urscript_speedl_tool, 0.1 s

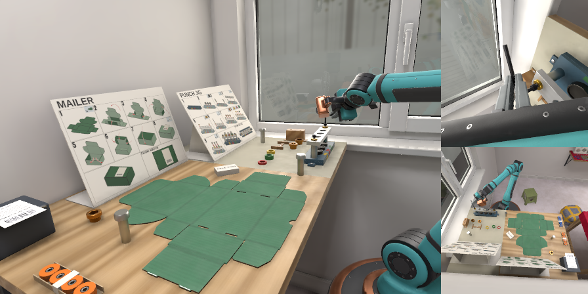R 444 195 1078, -4 49 87, 2 87 -49, 5. Camera 331, -2 27 96, 100 7 0

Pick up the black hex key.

speedl(in_tool([0.006, 0.002, -0.007, 0.01, 0.09, 0.05]), a=5)
rq_move(255)
